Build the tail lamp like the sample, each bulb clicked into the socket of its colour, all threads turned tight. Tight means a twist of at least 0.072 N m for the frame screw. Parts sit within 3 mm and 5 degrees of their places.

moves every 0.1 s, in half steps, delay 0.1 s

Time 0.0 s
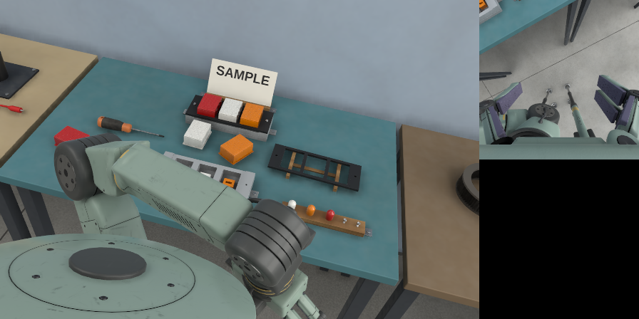C544 R528653329517596523575502434120e455628371

hold
R500494500
R500484500e500484500
R500474500e500472500
R500472500e499470502
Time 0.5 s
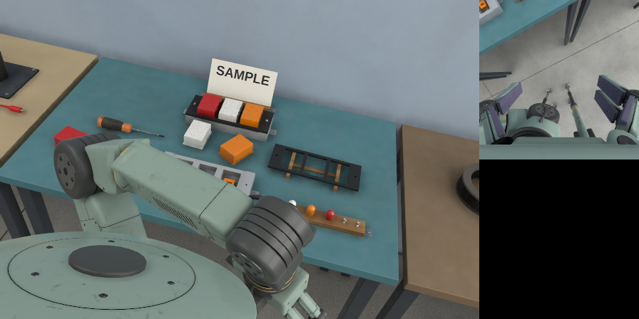C544 R528651329517596523575502434120e455627371

Re500484500
hold
hold
hold
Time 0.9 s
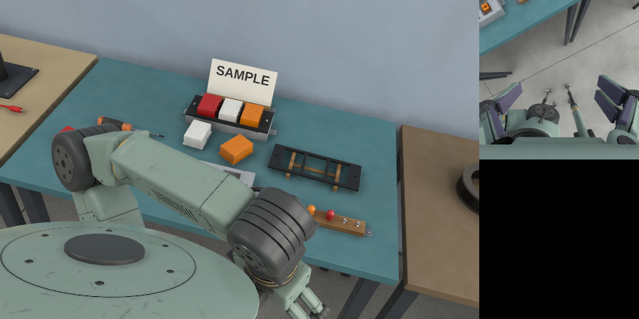C544 R528648329517596523575502434120e455623371

hold
B501501500
B503506500
B506513500
B509520500
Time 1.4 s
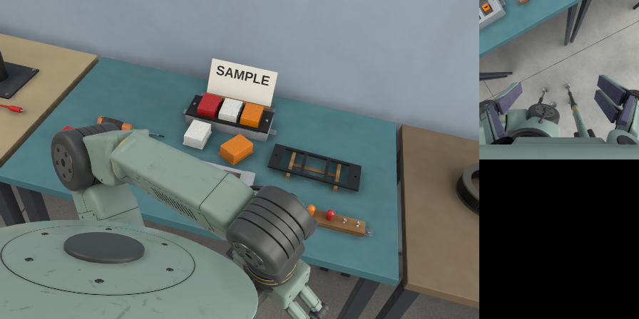C544 R527648330517596523575502434120e454623372

B512527500
B514532500
B517537500
B518539500
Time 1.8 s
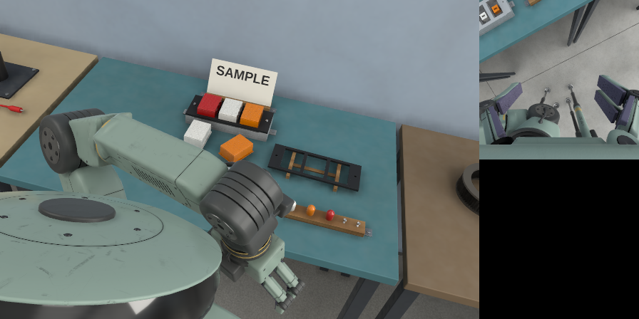C544 R519648340517596523575502434120e447623380

B520543500
B519542500
B519542500
B518540500
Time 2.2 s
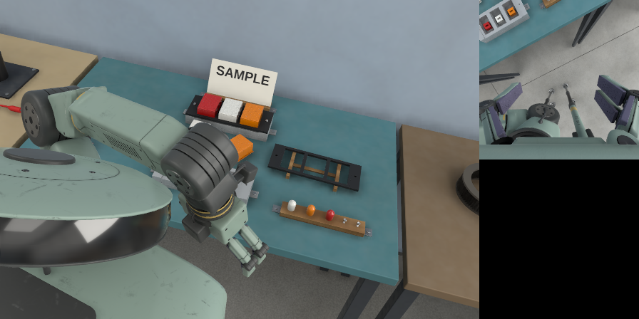C544 R507648355517596523575502434120e435623394

B517537500
B515533500
B513527500
B510521500
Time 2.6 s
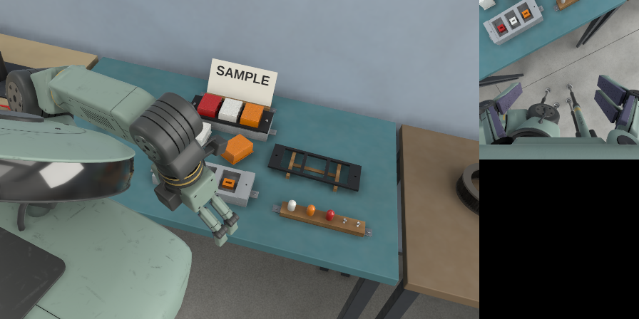C544 R496648367517596523575502434120e424623407

B506514500
hold
hold
hold
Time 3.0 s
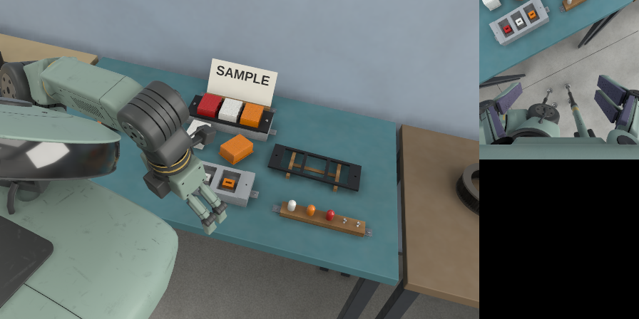C544 R493648371517596523575502434120e419623413

hold
hold
hold
hold
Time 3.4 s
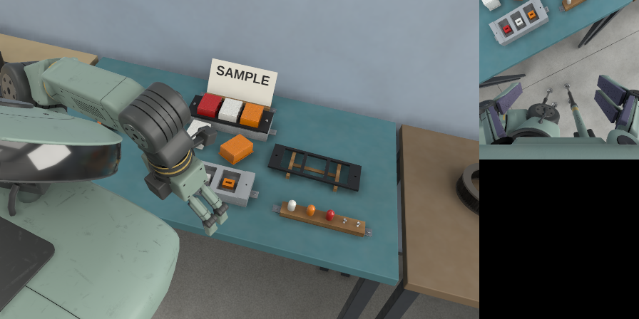C544 R493648371517596523575502434120e420623412

R510500508501504498460
R523500518501510498460
R545502533503520497460
R565504547503528497460
R584508564505536498460
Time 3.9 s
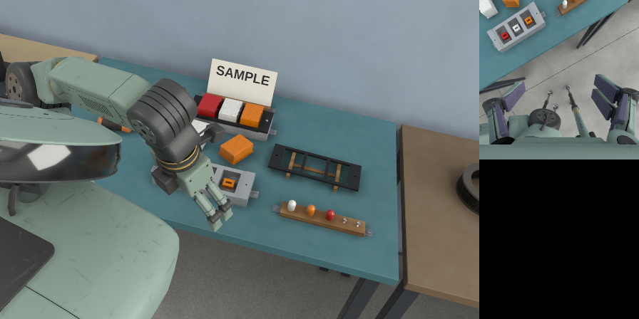C544 R498648374520595522571502429108e422625415

R597512575505542498460
R604518580506544502460e568538551
R606522581505544504460e576538547
R605528578505544509463e579536540
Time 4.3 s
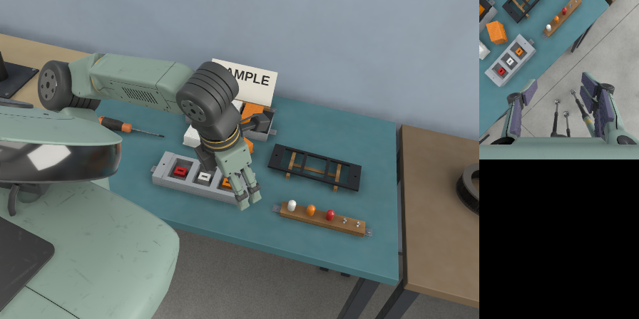C544 R517651389525595518548504413072e434631424

R603534577504544510500
R599542576503544514500
R599550576500542517500
R594560572497540518500
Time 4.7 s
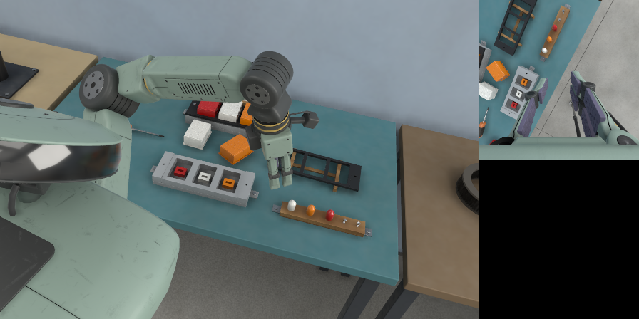C544 R538657405522597512519508402036e451637431

R589570570496538520500
R582586565494538519500
R572598557494532519500
R557610542494526515500e556542505
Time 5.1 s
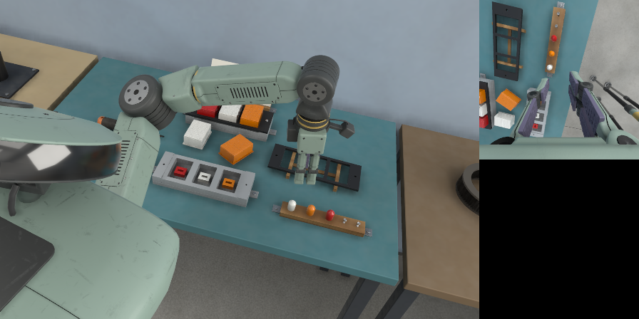C544 R556671419509599504490505401036e469645434

R540610529496518511500e533534504
R522600520498512506500
R512576509499506502500
R503552503
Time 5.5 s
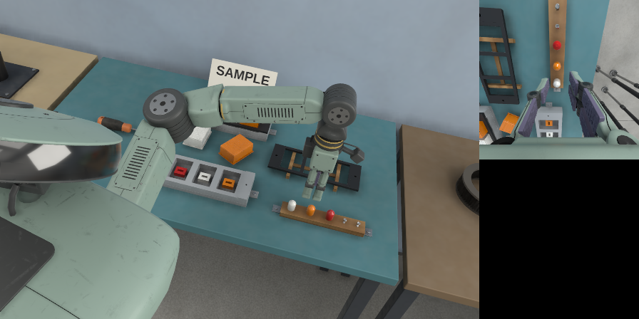C544 R565693425500600500476500403036e477653435

R500532500
hold
R500504500
R500500500
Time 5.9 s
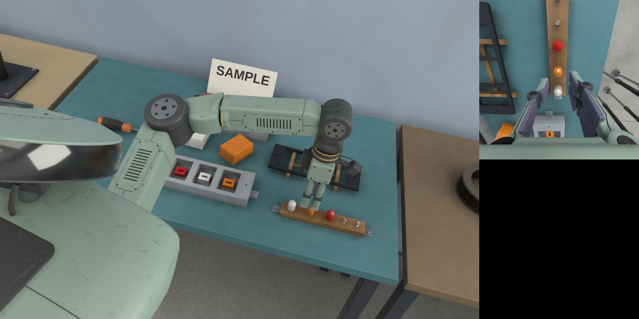C544 R565701426500600500475500403036e477657436

hold
R500502500
R506508500
R513520501500498500500
R515538500
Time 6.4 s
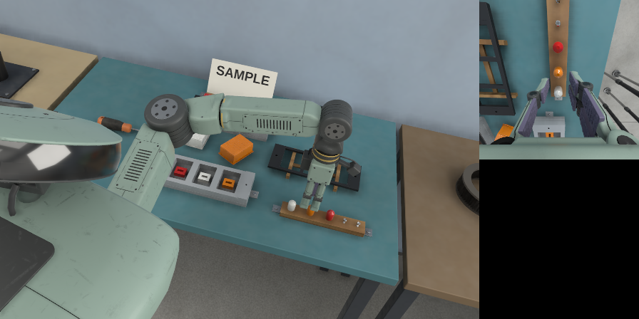C544 R566702426500600500475500403035e477658436

R511550500
R504548500
R502534501
R500516500
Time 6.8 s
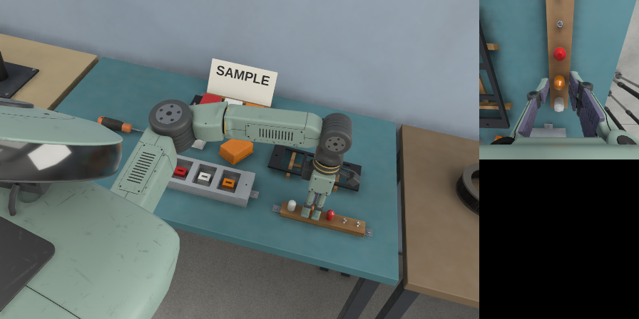C544 R568711426500600500476500403036e479662437

R500506500
hold
hold
R500500500500500500464
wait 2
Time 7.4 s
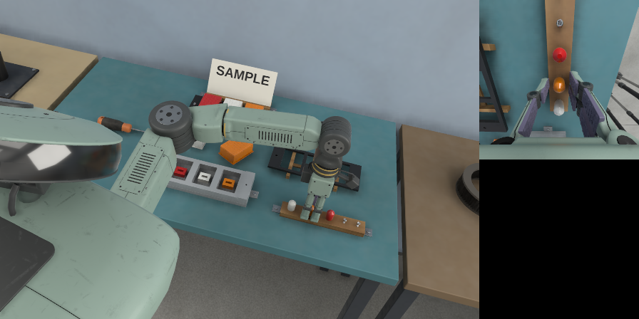C544 R568712426500600500476500403035e479663437

hold
hold
hold
hold
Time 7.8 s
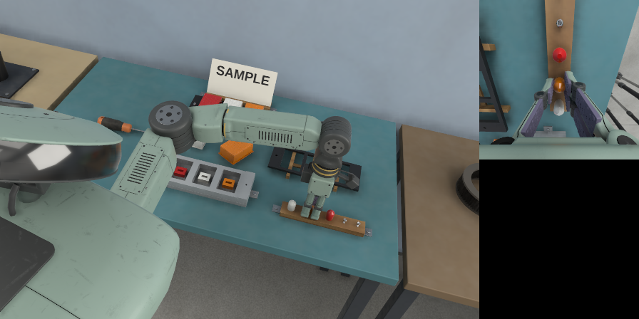C544 R568712426500600500476500403018e479663437

hold
hold
hold
R500496500
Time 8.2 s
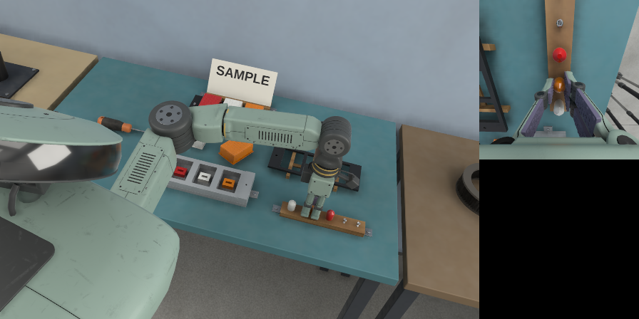C544 R568712426500600500476500403017e479663437

R500490500
R500480500
R500472500
R495460502503500499500
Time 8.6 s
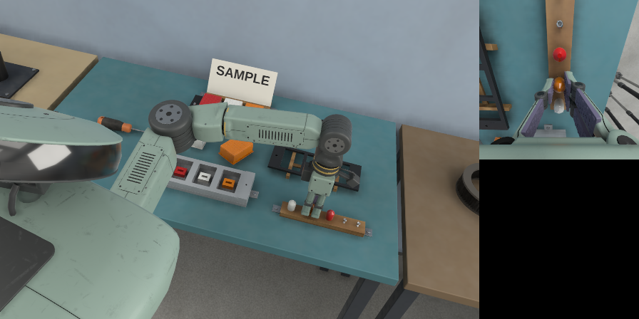C544 R568710426500600500476500403017e479662437

R483444506506500496500
R458436518511500487500
R427440533518500481500
R401456543519500480500
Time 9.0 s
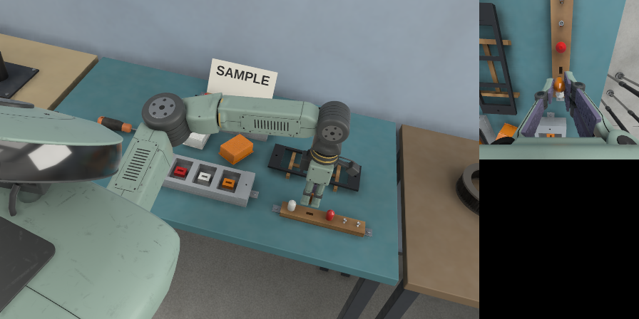C544 R564700427504600504476505403017e473656437

R385472547515500484500
R380488547e367516499
R378498546499500504500e384524493
R383510544489500511500
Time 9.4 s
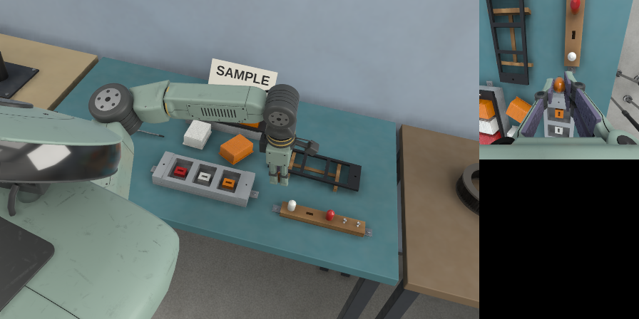C544 R542693436516598515478519404017e445655438

R389520542482500519500e425502483
R404528537479500522500e445484480
R429532526481500520500
R460534514489500513500
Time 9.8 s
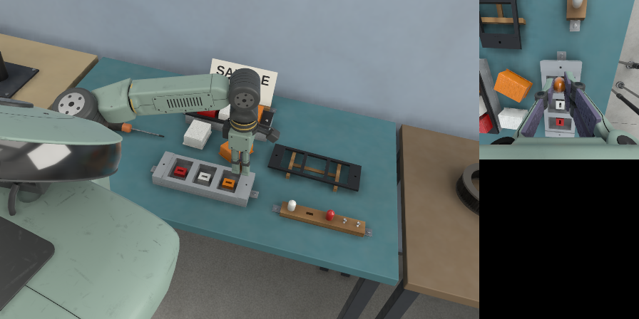C544 R519696445506600505476507403017e428656435

R485530505495500507500
R497522501
hold
hold
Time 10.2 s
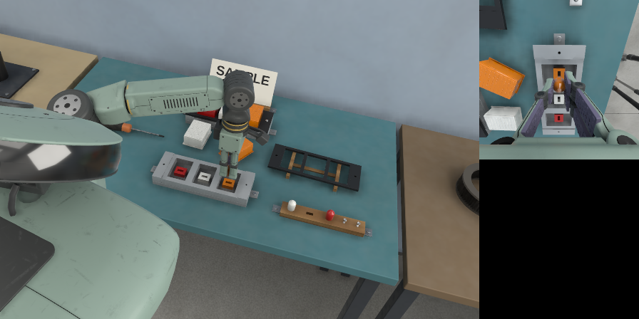C544 R514702447500600500476500403017e426658434

hold
R500508500
R500518500
R500526500
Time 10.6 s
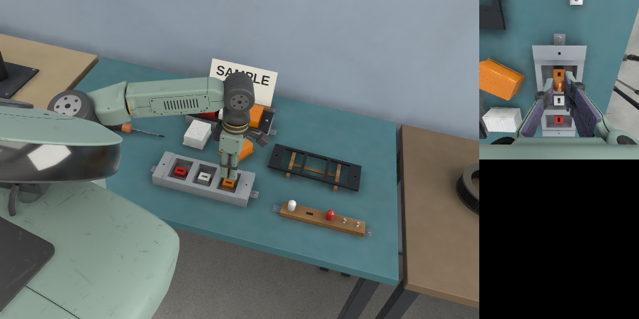C544 R514704447500600500476500403017e426659435

R502528501
R502524501
R500518500
R500510500
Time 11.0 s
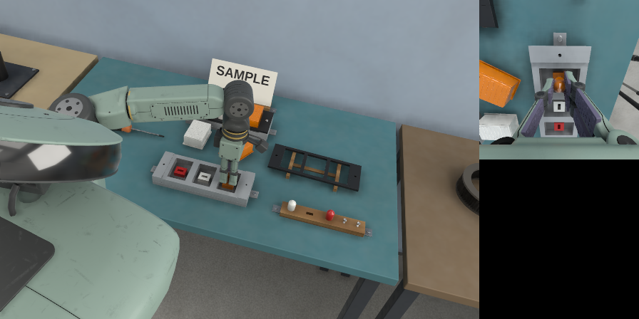C544 R515709447500600500476500403017e426661435

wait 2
R500500500
R500502500
R500508500
R500516500
R500522500
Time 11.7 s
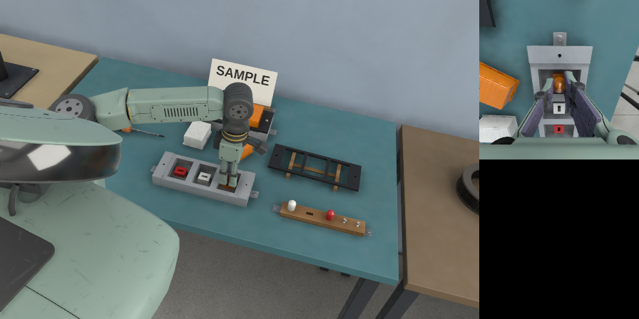C544 R515710447500600500476500403017e426662435

R500526500
R500528500
hold
R500522500
R500514500
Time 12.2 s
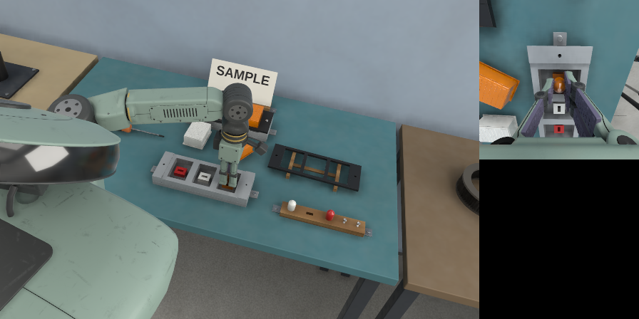C544 R515710447500600501476501403017e426662435

R500506500
R500500500
hold
hold
hold
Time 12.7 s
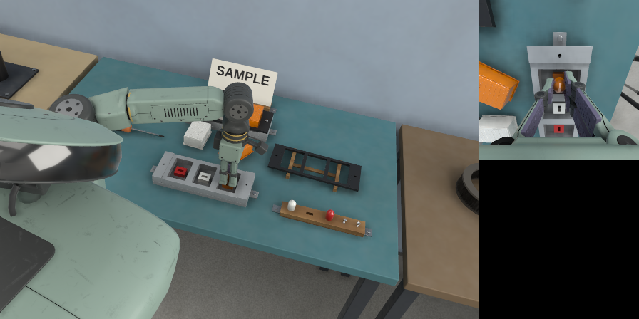C544 R515710447500600500476500403017e426662435

R500508500
R500516500
R500526500
R500536500
R500538500
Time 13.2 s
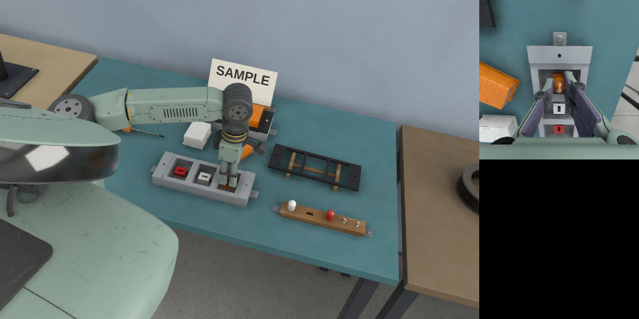C544 R515710447500600501476501403017e426662435

hold
R500524500
R500512500
R500504500
R500498500
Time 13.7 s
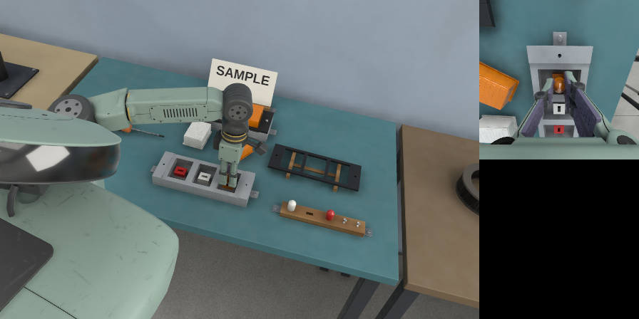C544 R514710447500600500476500403017e426662435

R500496500
hold
hold
R500500500
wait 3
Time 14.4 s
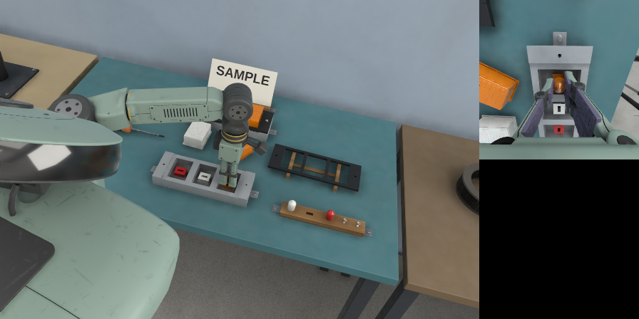C544 R514710447500600500476500403017e425662435

R500500500500500500518
hold
hold
hold
hold
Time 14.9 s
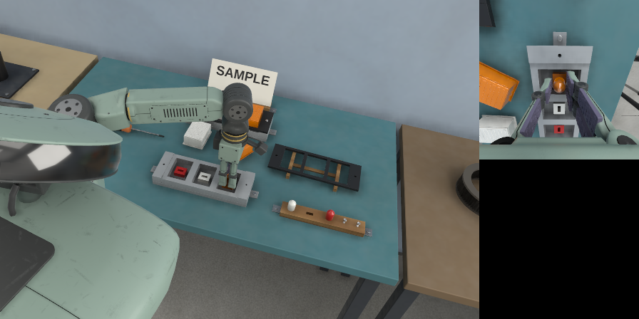C544 R514710447500600500476500403029e425662435

hold
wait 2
R500488500
R503476499
R513462494503500497500
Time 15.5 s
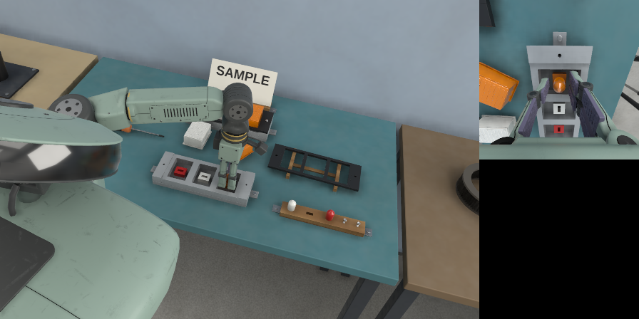C544 R514710447500600500476500403036e426661435

R529454488507500494500
R560452474513500488500
R590458463517500485500
R611470454513502490500
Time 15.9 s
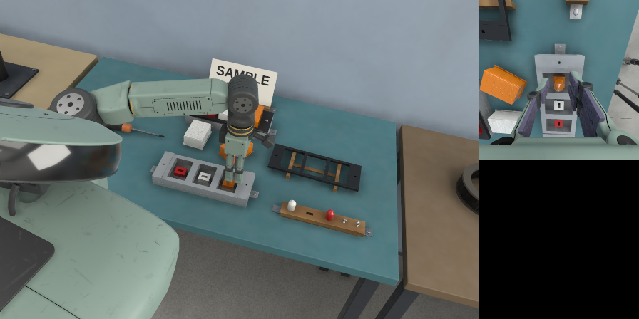C544 R521701444505600505476506403036e429657435

R616480451
R614494453494500504500
R605504453486500509500
R582516462484500513500
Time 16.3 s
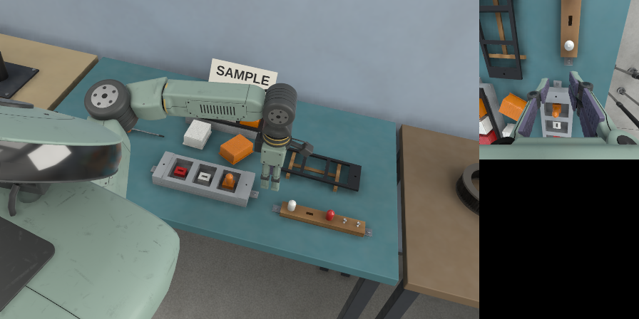C544 R543696435508599509476511404036e450651437

R553524476487500510500
R524526488493500506500
R506524496
R500514500
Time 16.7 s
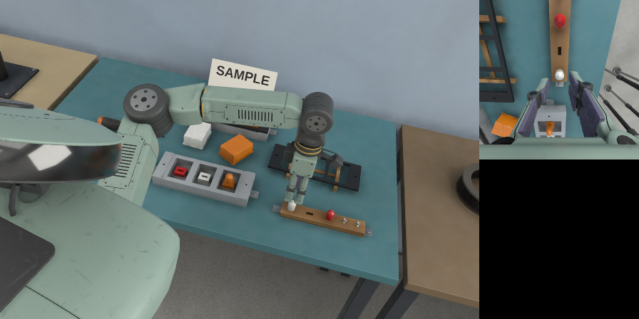C544 R556700429500600500476500403036e467652437

hold
hold
hold
R500510500
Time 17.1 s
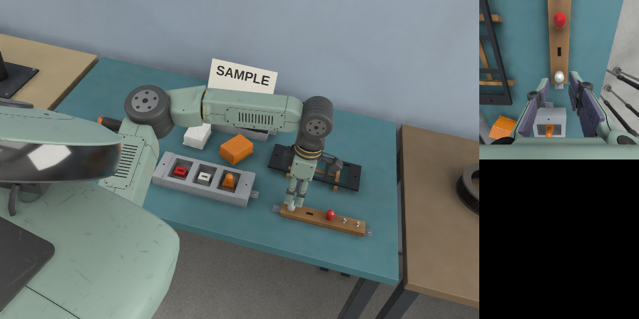C544 R556702429500600500475500403036e467653437

R500520500
R500536500
R500542500
R498540499
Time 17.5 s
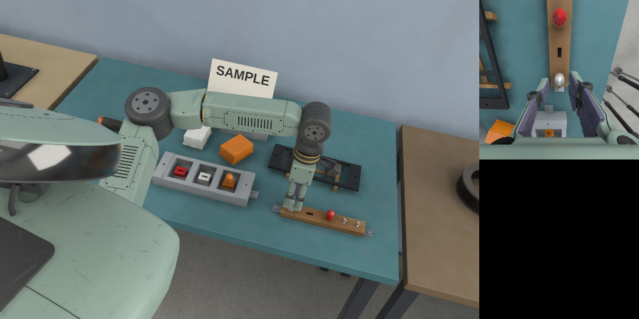C544 R556707429500600500476500403036e466655438

R500528500501498498500
R500514500
hold
hold
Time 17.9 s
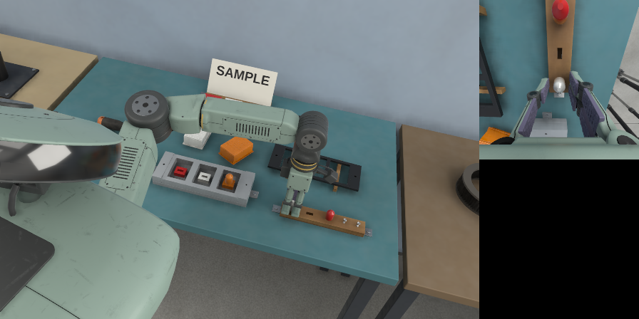C544 R556712429501600500476500403036e466658438

hold
R500500500500500500464
hold
hold
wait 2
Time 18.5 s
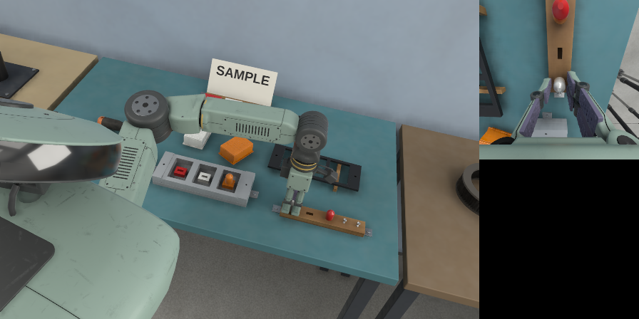C544 R556712429501600500476500403024e465658438

hold
hold
hold
hold
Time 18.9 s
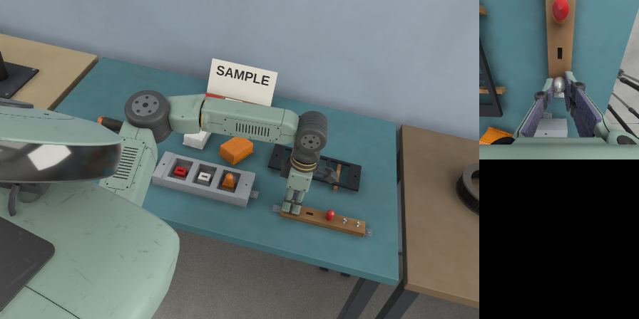C544 R556712429501600500476500403018e465658438

hold
R500496500
R500490500
R500480500
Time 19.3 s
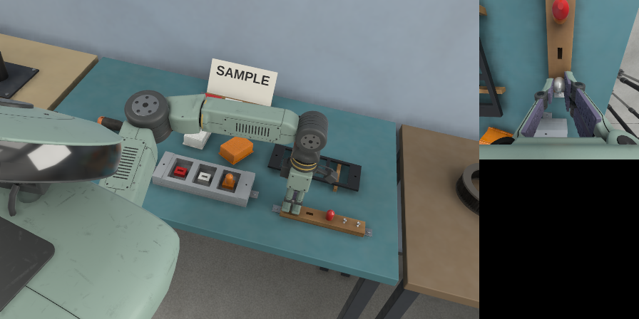C544 R556712429501600500476500403017e465658438

R500472500
R490462503503500497500
R474452511509500493500
R445448524516500487500e422478497
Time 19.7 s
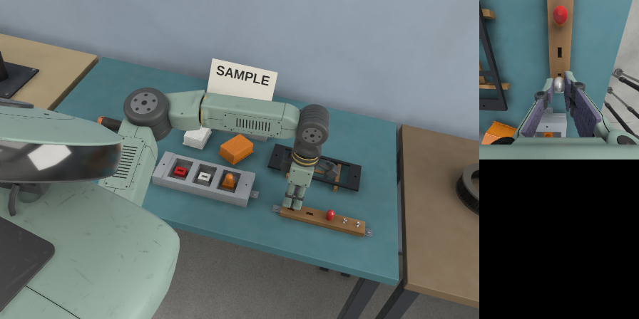C544 R555707429501600501476501403017e465655438

R414450537522500483500e379486495
R390458544522500483500e354492487
R378468548516500487500
R376482547506502496500
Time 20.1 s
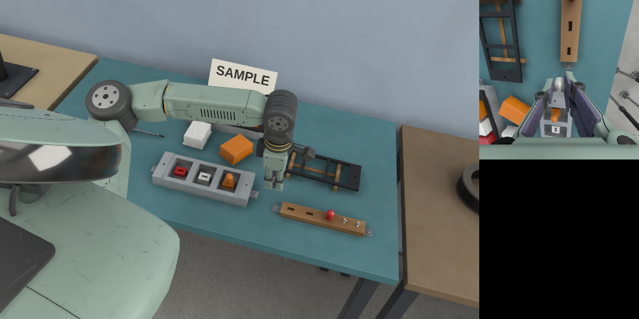C544 R539696436513598515477518404017e443651436

R371492548496502505500
R374504547486500514500
R379516544477500519500
R402532536475500520500
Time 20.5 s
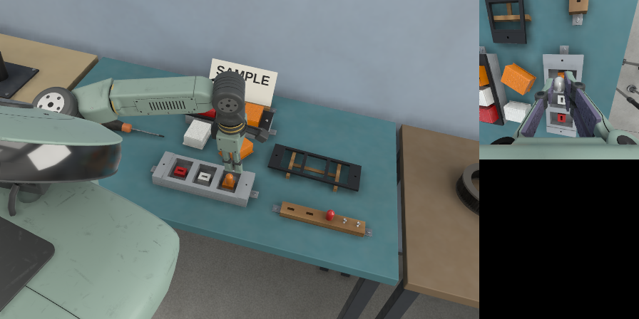C544 R514694445512598514477517404017e418655430

R430546524478500517500e477506489
R463546513486500514500e491486490
R485536505
R497522501
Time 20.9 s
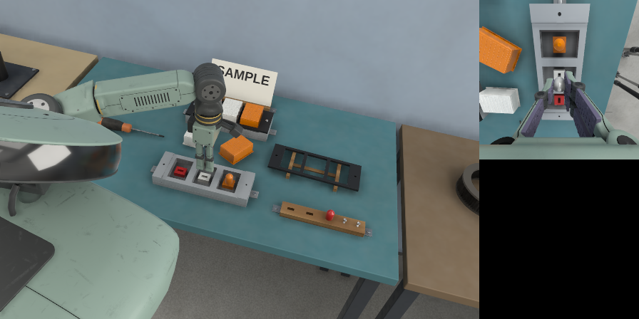C544 R498702451501600500476500403017e412656427

hold
hold
hold
R500510500
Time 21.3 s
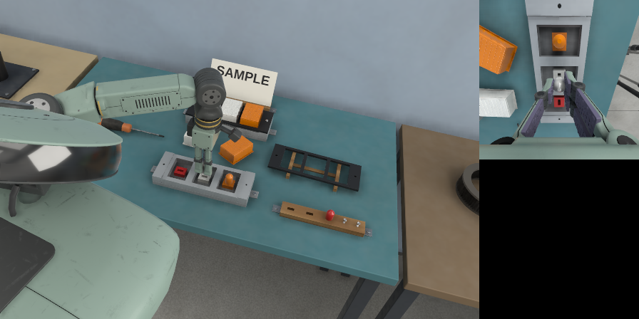C544 R498705451500600500475500403017e412657427

R500522500
R500526500
R500522500
R500514500
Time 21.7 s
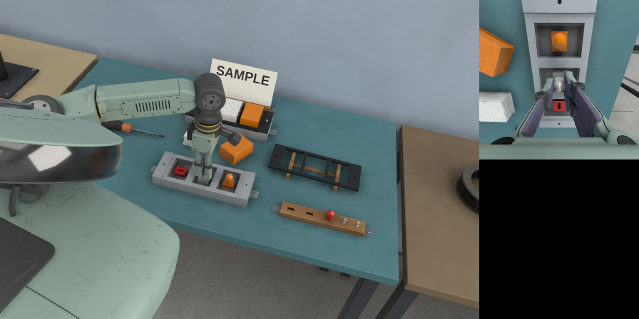C544 R498709451500600500475500403017e411658428

hold
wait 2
R500508500
R500516500
R500522500
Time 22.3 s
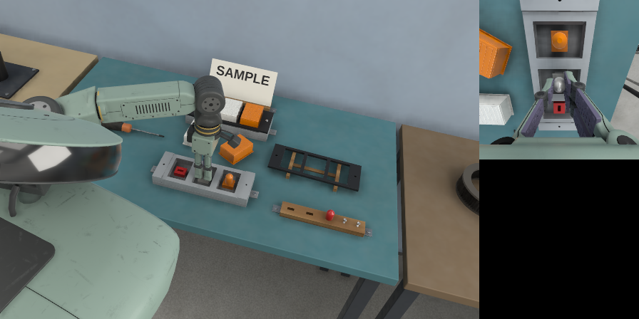C544 R498710451500600500475500403017e411659428

R500526500
R500528500
R500526500
R500520500
R500512500
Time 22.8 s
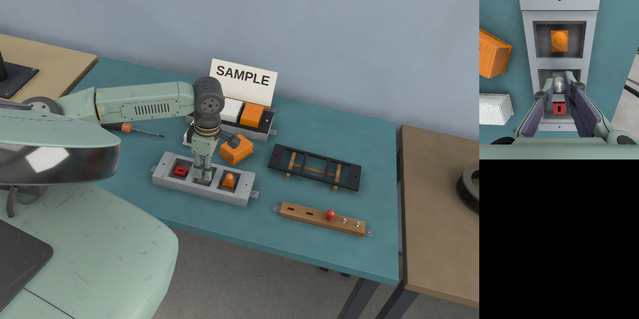C544 R498710451500600500475500403017e411659428

R500504500
R500498500
hold
hold
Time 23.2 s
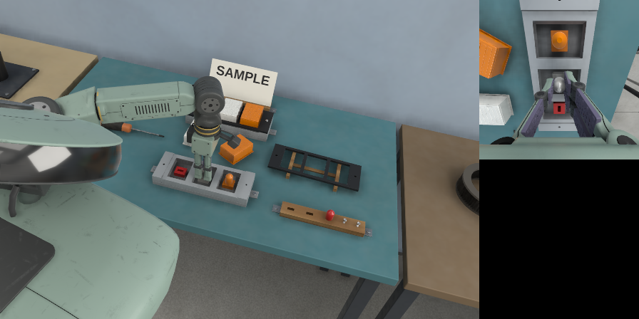C544 R498710451500600500475500403017e411659428

hold
R500498500500500500518
hold
hold
hold
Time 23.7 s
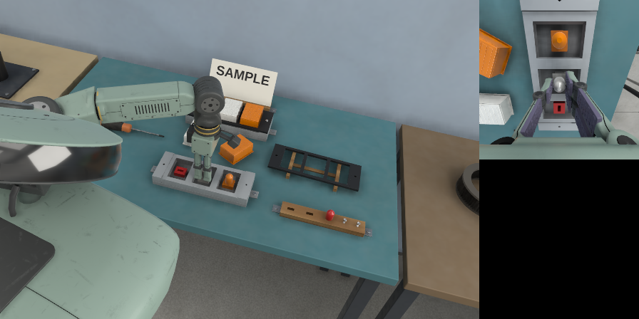C544 R498710451500600500475500403026e411659428

R500500500
hold
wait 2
R500490500
R503478499
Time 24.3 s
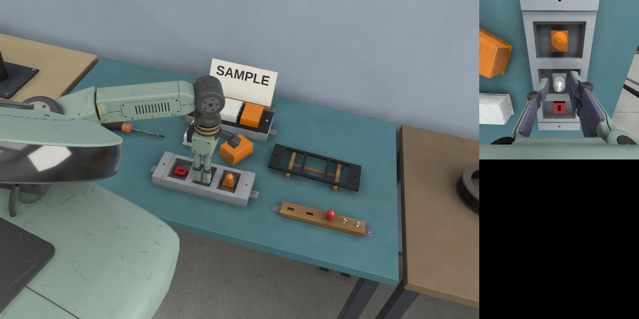C544 R498710451500600500475500403036e411659428

R514464497501500498500
R530454490504500495500
R564448480510500491500
R592452470511500489500
